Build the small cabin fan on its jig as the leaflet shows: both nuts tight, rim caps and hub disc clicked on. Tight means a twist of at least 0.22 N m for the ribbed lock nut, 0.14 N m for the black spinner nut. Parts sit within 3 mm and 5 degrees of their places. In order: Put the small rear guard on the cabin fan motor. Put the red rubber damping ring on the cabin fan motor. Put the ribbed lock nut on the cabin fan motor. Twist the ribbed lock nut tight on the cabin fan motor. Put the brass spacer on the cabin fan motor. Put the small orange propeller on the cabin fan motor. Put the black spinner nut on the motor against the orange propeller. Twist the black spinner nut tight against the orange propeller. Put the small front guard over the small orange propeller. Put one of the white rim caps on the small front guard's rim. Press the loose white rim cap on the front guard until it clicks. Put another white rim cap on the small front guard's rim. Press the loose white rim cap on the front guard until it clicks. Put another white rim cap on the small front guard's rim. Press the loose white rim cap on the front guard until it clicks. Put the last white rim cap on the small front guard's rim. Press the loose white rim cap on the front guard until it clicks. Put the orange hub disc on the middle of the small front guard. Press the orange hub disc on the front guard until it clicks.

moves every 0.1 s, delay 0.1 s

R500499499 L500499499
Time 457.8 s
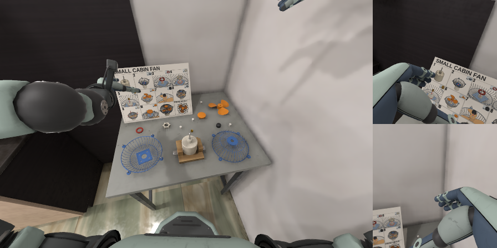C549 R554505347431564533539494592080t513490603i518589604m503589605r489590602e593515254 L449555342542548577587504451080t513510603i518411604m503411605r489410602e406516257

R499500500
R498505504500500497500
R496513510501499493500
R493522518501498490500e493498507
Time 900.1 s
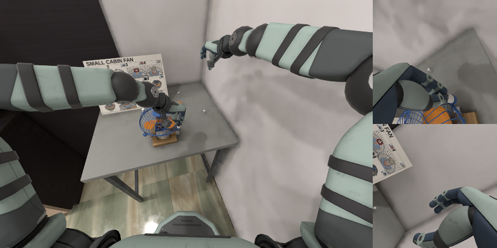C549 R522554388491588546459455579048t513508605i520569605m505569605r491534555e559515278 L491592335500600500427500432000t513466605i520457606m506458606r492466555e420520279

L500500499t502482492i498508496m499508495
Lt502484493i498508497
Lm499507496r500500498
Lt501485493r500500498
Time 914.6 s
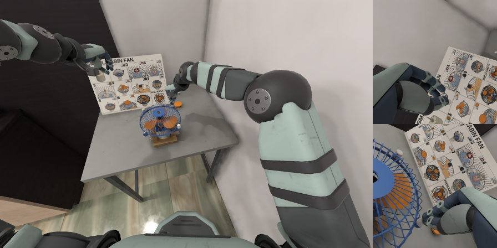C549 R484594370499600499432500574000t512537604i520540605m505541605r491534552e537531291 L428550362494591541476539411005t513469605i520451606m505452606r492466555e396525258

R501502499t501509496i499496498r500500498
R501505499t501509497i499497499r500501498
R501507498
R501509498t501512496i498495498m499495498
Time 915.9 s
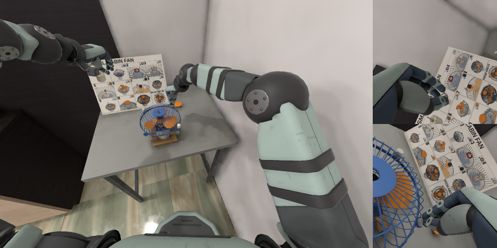C549 R483595371498600500432499574000t513536604i520541605m506540604r491535551e537532293 L428550362494591541476539411005t513469605i520451606m505452606r492466555e396525259

R501502499t501507498
R501496497t500505498i499499499m500500499r500499502
R501488498t500499499i501506501m500505500r500499503
R501479499t500495500i500507500m500507500r500499504
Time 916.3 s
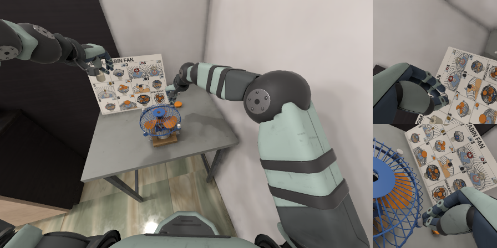C549 R483594370499600499432500574000t513536604i520541605m506541604r491534552e537531292 L428550362494591541476539411005t513469605i520451606m505452606r492466555e396525259

R501478499t500494500i501509501m500506501r500500503
R501485498i500504500
hold
hold
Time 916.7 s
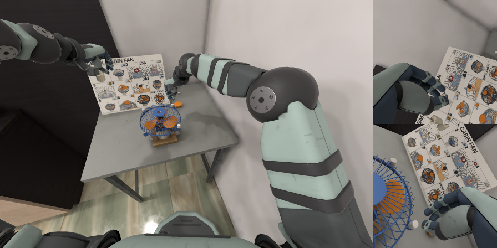C549 R483587370498600499433499574006t513530604i520549606m506548605r491534555e537529290 L428550362494591541476539411005t513469605i520451606m505452606r492466555e396525259

hold
hold
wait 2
R502500499
hold
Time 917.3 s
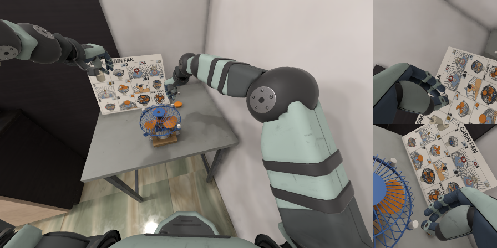C549 R483587370498600499433499574006t513530604i520549606m506548605r491534555e537529290 L428550362494591541476539411005t513469605i520451606m505452606r492466555e396525258

hold
hold
R504494499509495502500
R507488499517490504500
R509485499521488506500
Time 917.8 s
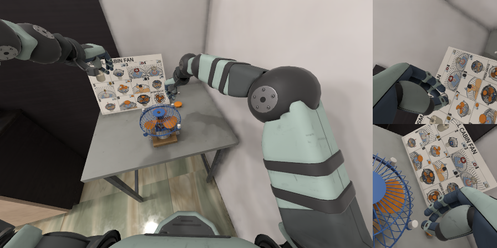C549 R484587371497600504431495572006t513530604i520549606m506548605r491534555e538528289 L428550361494591541476539411005t513469605i520451606m505452606r492466555e396525258

R509486500522488506500
R509487501522488506500
R508488501520489506500
R505492500512493504500
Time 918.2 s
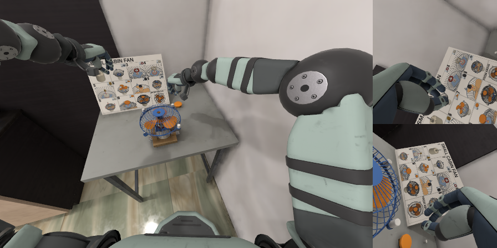C549 R487580372485592537420467550006t513530604i520549606m506548605r491534555e548521285 L428550362494591541476539411005t513469605i520451606m505452606r492466555e396525259

hold
hold
R501500499500500500500
hold
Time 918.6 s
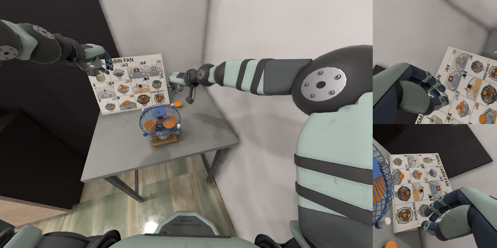C549 R487578373481589542419461544006t513530604i520549606m506548605r491534555e549521285 L428550362494591541476539411005t513469605i520451606m505452606r492466555e396525258

R502499499
R501494499e501497502 L502494499e501494502
R501486499e500488502 L501486499e501486502
R501478498e500481502 L501478498e501479502
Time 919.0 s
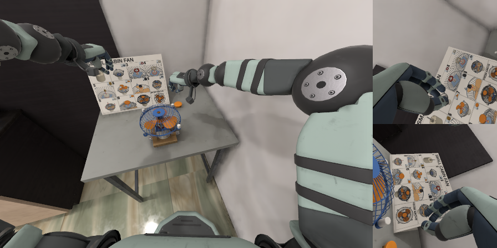C549 R488578373481589542419462544006t513530604i520549606m506548605r491534555e550521285 L428550362494591541476539411005t513469605i520451606m505452606r492466555e396525258

R501476498e500479501 L501475498e501478502
R501478498e499481502 L501478498e501479502
R501484499e499486503 L501485499e500484502
L501493499
